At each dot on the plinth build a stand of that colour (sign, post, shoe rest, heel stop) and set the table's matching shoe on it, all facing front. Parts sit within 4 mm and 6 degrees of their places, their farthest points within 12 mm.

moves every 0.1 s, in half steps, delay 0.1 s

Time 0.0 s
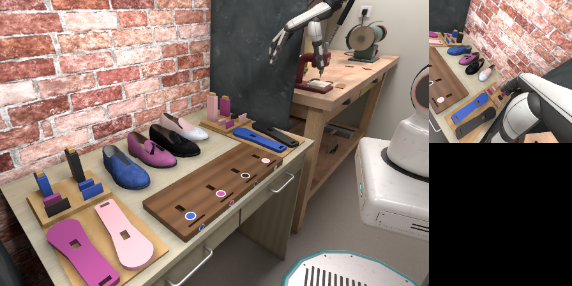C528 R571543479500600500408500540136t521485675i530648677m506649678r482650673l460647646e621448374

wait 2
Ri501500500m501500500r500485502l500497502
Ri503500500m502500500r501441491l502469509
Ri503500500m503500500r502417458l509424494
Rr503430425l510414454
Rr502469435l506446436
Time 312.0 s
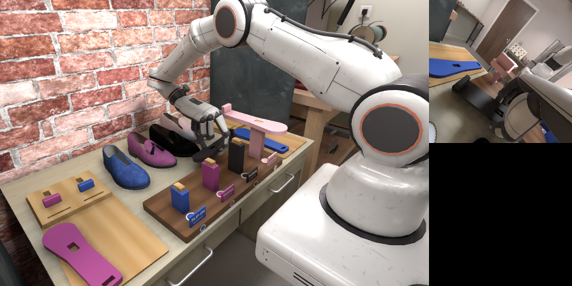C528 R497608446521596482586474456050t521529677i534600678m509602678r485561579l469560572e514507399

R491484494502496500500
R483474492504492501500
R480466488506488499500
R475456484506484501500
R472450478506480501500
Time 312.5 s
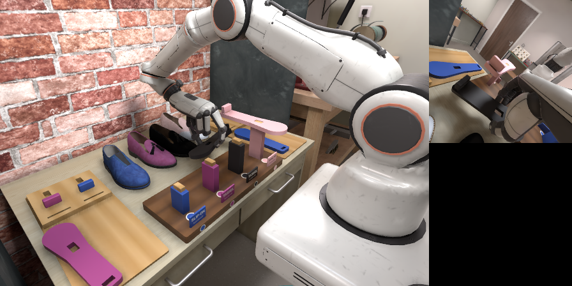C528 R493601444521597488589476462050t521529677i534600678m509602678r485561579l469560572e513501394

R474444476508476502500
R479442473509474504500
R487442473509470506500
R498448471507468506500
R508456471505470505500
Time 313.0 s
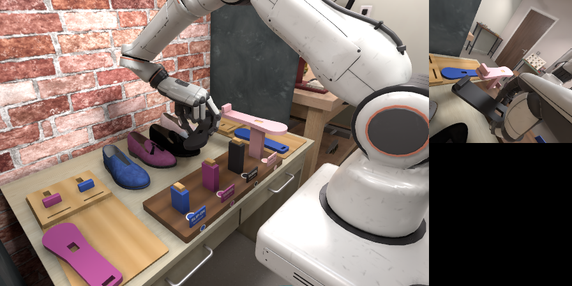C528 R488586437519598501597482486050t521529677i534600678m509602678r485561579l469560572e515482380

R516462473505470505500
R526468473505468505500
R533472472505468505500
R541474472503466507500
R547478473501464506500
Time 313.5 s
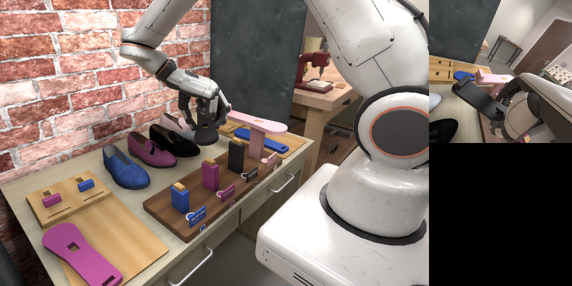C528 R494578431511599510598488516050t521529677i534600678m509602678r485561579l469560572e528464365

R551482472501466506500
R555484473501466506500
R556488475499464506500
R556490475497464505500
R556494479497468505500
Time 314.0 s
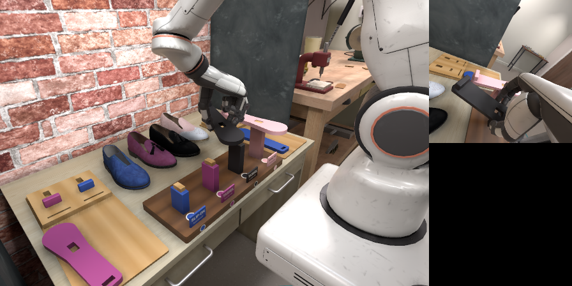C528 R508576424500599511587495549050t521529677i534600678m509602678r485561579l469560572e550451351

R551498480497468503500
R540502484496470501500
R529504488496476501500
R518508492496480499500
R505510495495482497500
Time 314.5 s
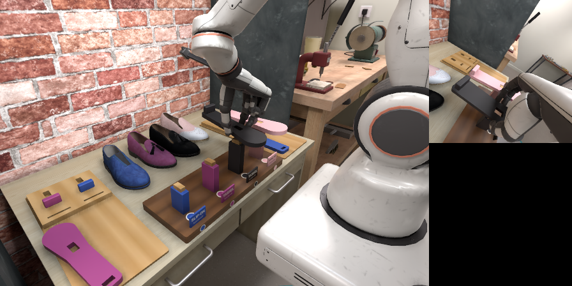C528 R517577420495600507571499570050t521530677i534600678m509602678r485561579l469560572e564448342

R494512501495486497500
R489512502497492495500
R493508503497494495500
R498502502
R500500500500498502500
